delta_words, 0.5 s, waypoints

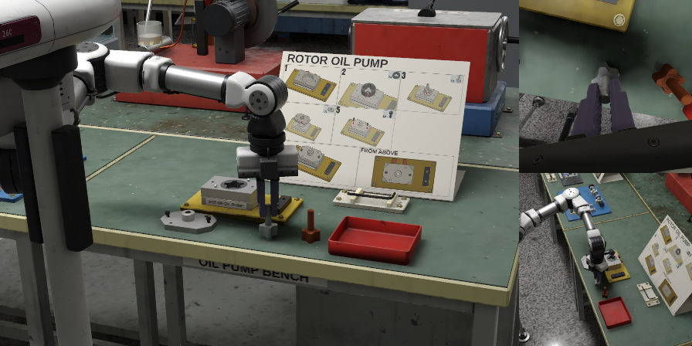R 0 644 1516, -1 100 -1, 100 1 7, 11. Base. Camera 1552, -1 35 94, 100 2 0

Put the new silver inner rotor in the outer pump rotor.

R left 7 up 80 away 17 cw 8 close 11 B500500500
